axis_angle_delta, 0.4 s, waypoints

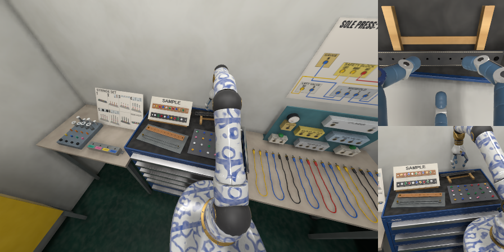R 652 -145 1053, 5 -1 -100, 72 69 3, 64, tips 0 -40 147, 35 20 147, -34 20 147. Base. Camera 19 137 1605, 66 -11 -74, -17 -99 0

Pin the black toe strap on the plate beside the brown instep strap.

position: 0.5 -0.8 0.0; rotation: -0.44 -0.87 -0.22 0.5; gripper: 6.4; thumb: 0.0 -0.1 0.0; index: 0.0 0.0 0.0; middle: 0.0 -0.1 0.0
base: 0.0 0.0 0.0
